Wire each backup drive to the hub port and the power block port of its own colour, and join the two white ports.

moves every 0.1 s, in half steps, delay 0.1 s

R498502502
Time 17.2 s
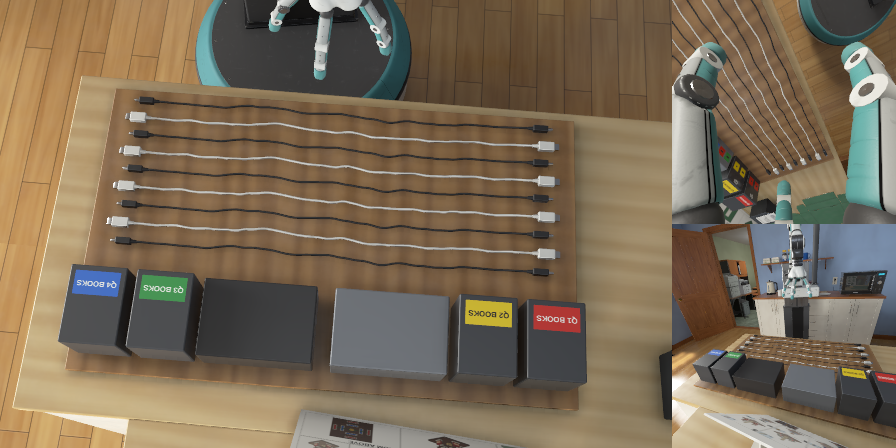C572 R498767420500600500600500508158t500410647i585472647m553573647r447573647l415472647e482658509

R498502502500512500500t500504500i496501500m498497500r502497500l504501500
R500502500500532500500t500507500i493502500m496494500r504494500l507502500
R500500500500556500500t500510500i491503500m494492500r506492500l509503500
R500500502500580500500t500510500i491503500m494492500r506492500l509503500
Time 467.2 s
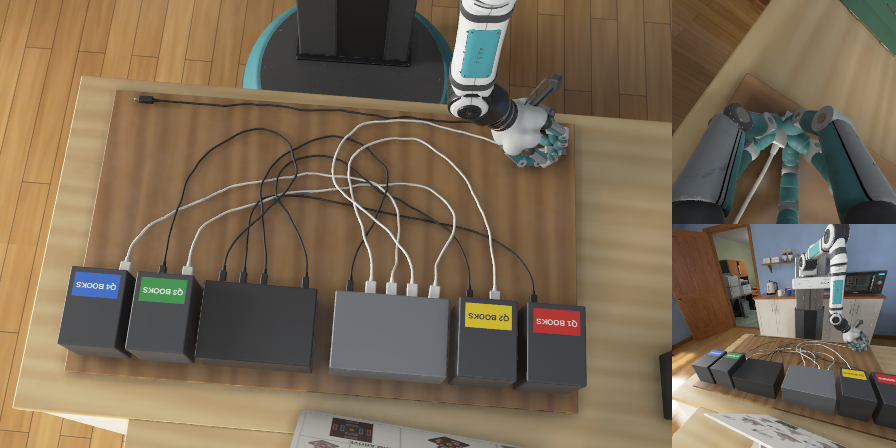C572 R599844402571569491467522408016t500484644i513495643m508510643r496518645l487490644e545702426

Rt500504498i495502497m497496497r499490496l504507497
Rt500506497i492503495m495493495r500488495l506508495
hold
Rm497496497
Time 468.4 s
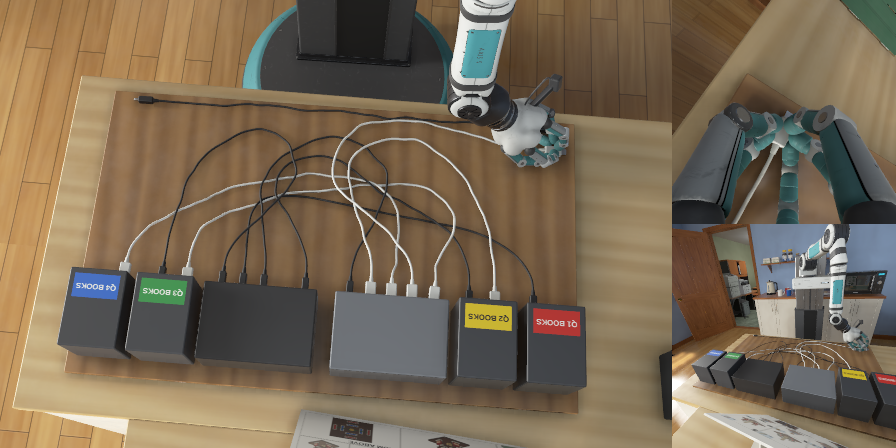C572 R599845402571570491467522408014t500485644i512496642m507509642r496518644l487490643e545702426

Rt500496502i506499503m504505503r493496500l496504501
hold
hold
Rt500501499i498501499m498499499r497492498l501506499
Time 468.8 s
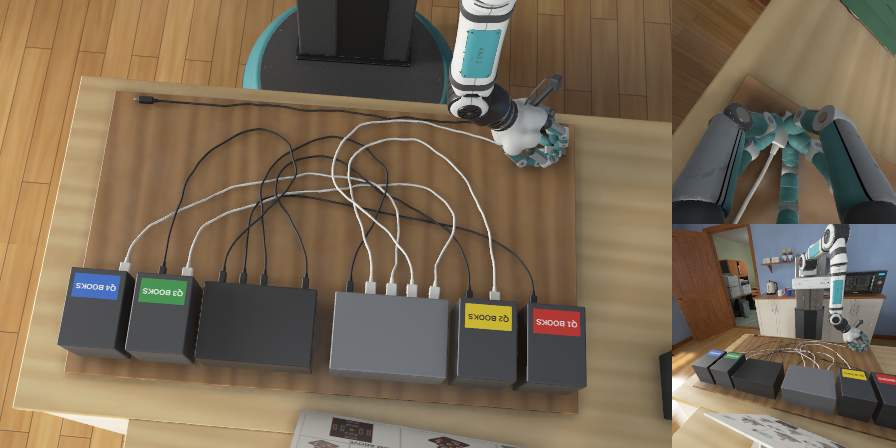C572 R599844402571569491467522408017t500483645i514495643m509511643r496518644l486490644e545702426

Rt500506497i492503496m495494496r500488496l506508496
hold
hold
Rt500499500i501500500m499500500r497491498l501506499
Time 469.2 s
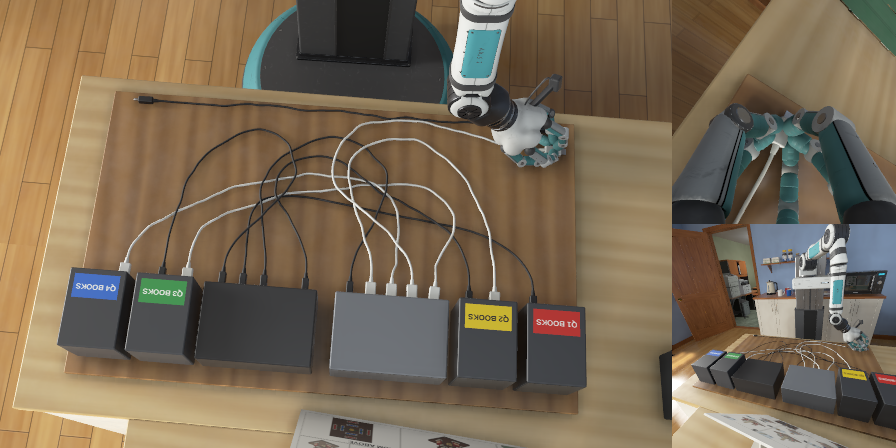C572 R599845402571570491467522408013t500486643i511496642m507509642r496518644l487490643e545702426

Rt500496502i506499503m503505503r493496500l496504501
Ri506499503
Rt500498501i503500502m502503502r494495500l497505501
Rt500503498i496501498m497497498r498490497l503507498
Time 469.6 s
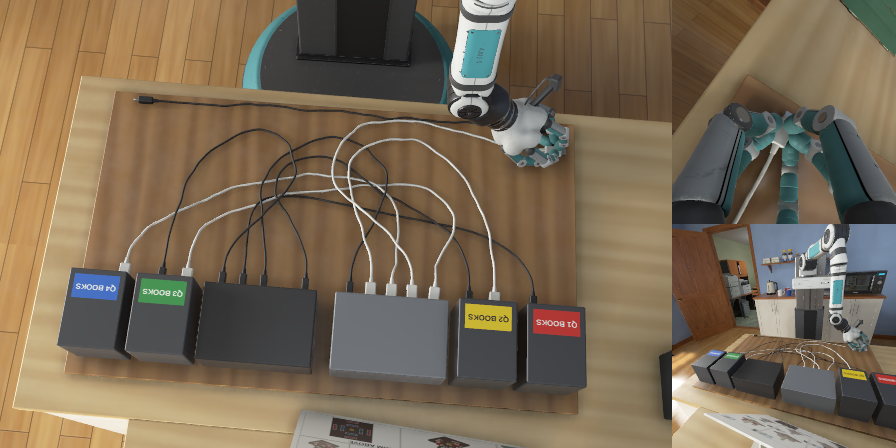C572 R599844402571569491467522408017t500483645i514495644m508511644r495518644l486490644e545702426

Rt500506497i492503496m495493496r500488496l506508496
Ri493502496m495494496r500488496
Rm497496497r499488495
Rt500498501i503499502m501502501r495494499l499506500
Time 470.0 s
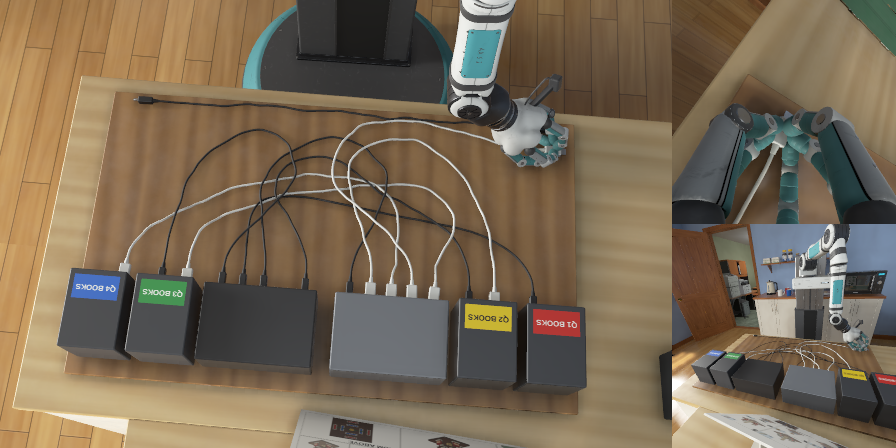C572 R599845402571570491467522408013t500486643i511496642m507509643r496518644l487490644e545702426

Rt500496502i506499503m503504502r494496500l496505501
hold
Rt500499500i501500500m500501500r496493499l500506499
Rt500505497i494502496m496495496r499489495l505508496
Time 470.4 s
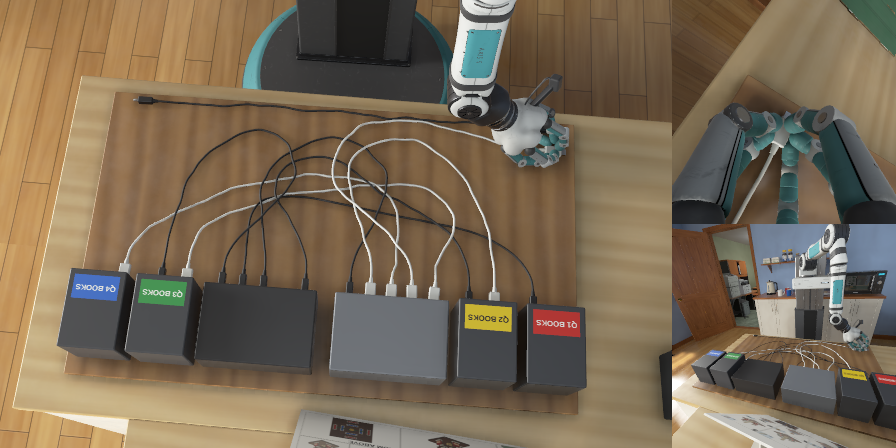C572 R599844402571569491467522408016t500484645i514495644m508511644r496518644l486490644e545702426

Ri492502496m495494496r500488495l506508496
hold
Rt500499501i501500501m500501501r496492499l501506499
Rt500496502i506499503m503505503r493496501l496504501
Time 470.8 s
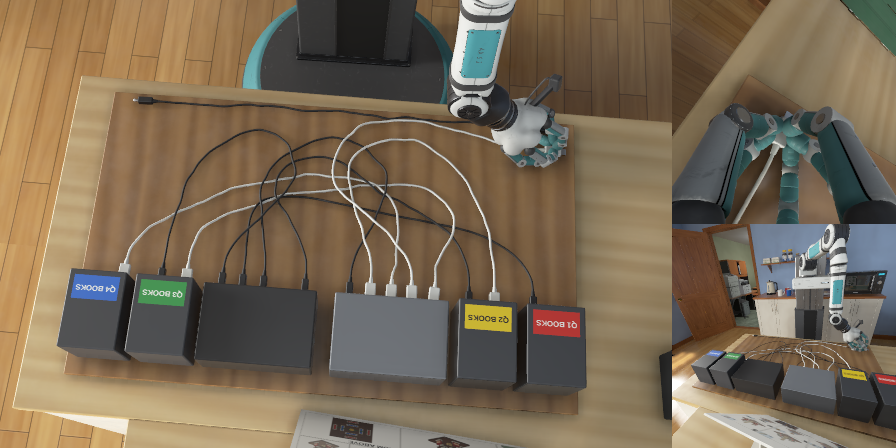C572 R599845402571569491467522408012t500486643i510496642m506508641r497518644l487490643e545702426

hold
hold
Rt500503498i497501498m498498498r498491497l502507498
Rt500506497i492503495m495493496r500488495l506508496
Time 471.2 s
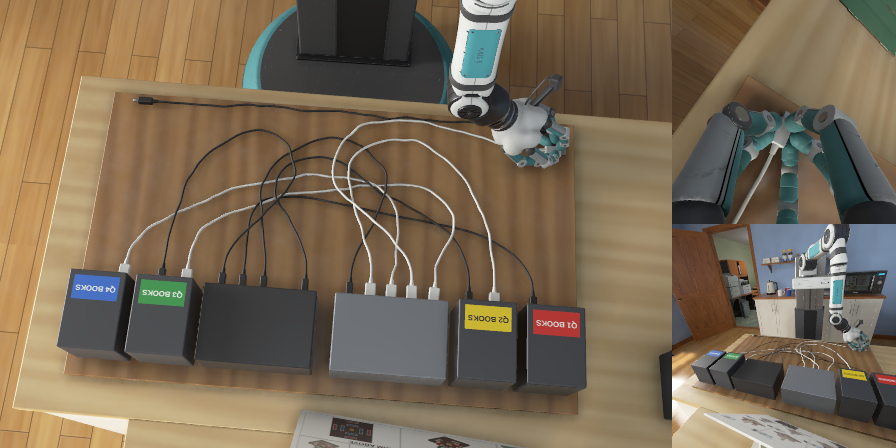C572 R599844402571569491467522408018t500482645i515495644m509512644r495518645l486490644e545702426

hold
Rm497496497
Rt500496502i506499503m503505503r494496500l496504501
hold
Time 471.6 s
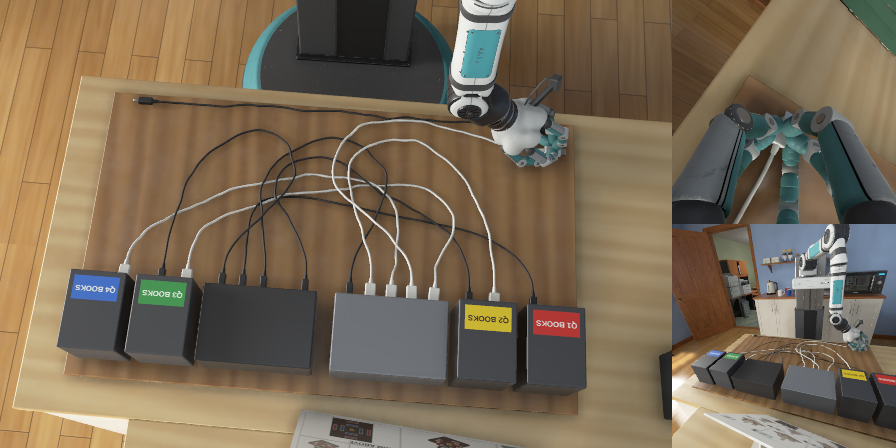C572 R599845402571569491467522408012t500486643i510496641m506508641r497518644l488490643e545702426

hold
Rt500501500i500501500m500501500r496493499l499506500
Rt500505498i494502497m496495497r499489497l504507497
Rt500506497i492503495m495493495r500488495l506508496
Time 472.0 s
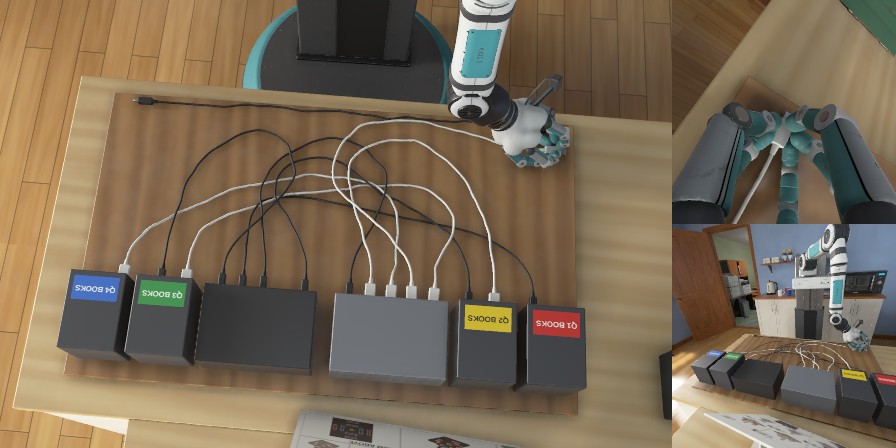C572 R599844402571569491467522408017t500483645i515495644m509512644r496518644l486490644e545702426

Ri493502496m496495496
Rt500499500i501500500m500501500r497492498l501506499
Rt500496502i506499504m504505504r493496501l496504502
R498496502
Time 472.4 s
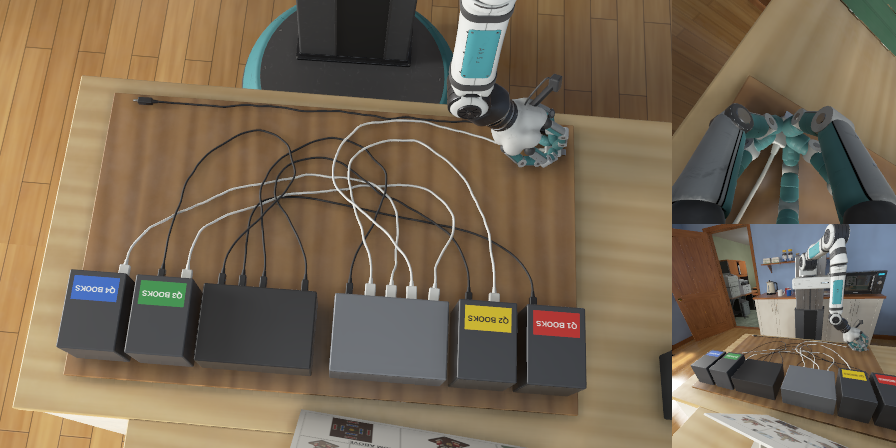C572 R599845402571569491467522408013t500485644i511495642m506508642r497518644l487490643e545702426

R498484502i504499502m502504502
R498466502500504498500t500502499i497501498m498498498r499491497l503506497
R498448500500510498500t500506497i492503495m495493495r504487494l510508494
R498438500500518498500
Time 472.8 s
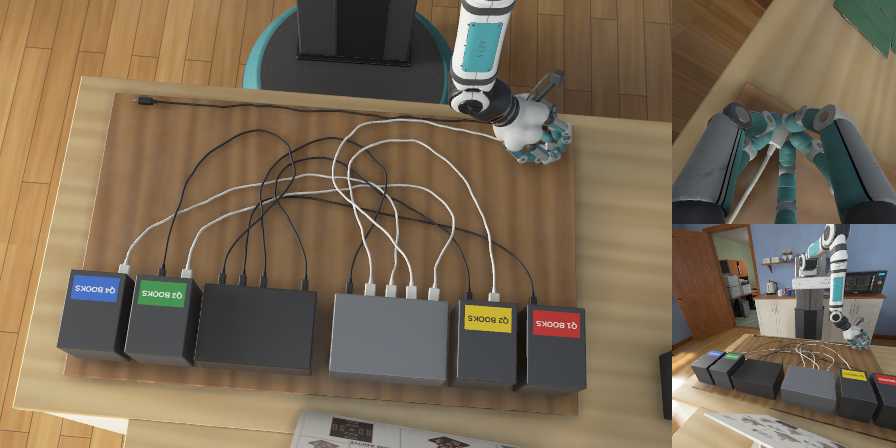C572 R599839402572569490465522409017t500484644i514495644m508511643r492518646l483490645e545698426

R498440500500528498500
R500444500500536498500t500499500i501500500m501500500r499492497l503507497
R500444498497538497500t500495502i506499503m504505503r495497500l497505500
R500444498497538497500
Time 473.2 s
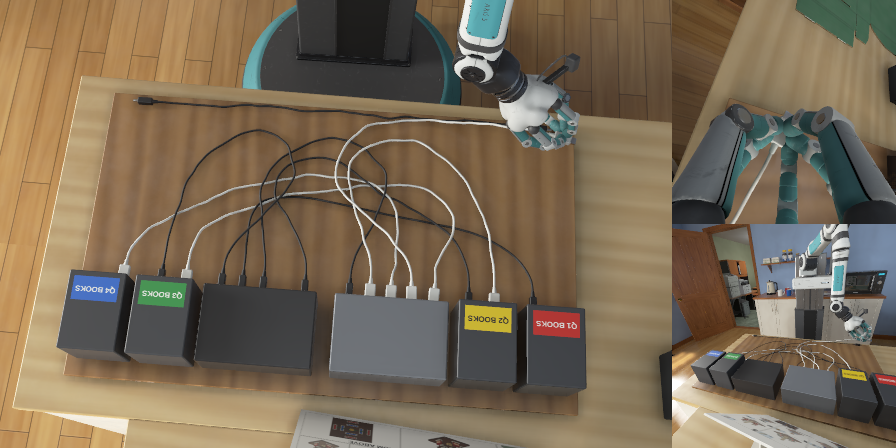C572 R599826401569568474447523419012t500486643i511496642m506508642r495517645l486489644e546686432

R500446498497538497500t500498501i502500501m502502501r497495498l501506499
R502446498497540497500t500504499i495502498m497496498r502490496l508508496
R501446496498540498500t500506497i492502496m495493496r504488494l510508494
R501446494498538498500
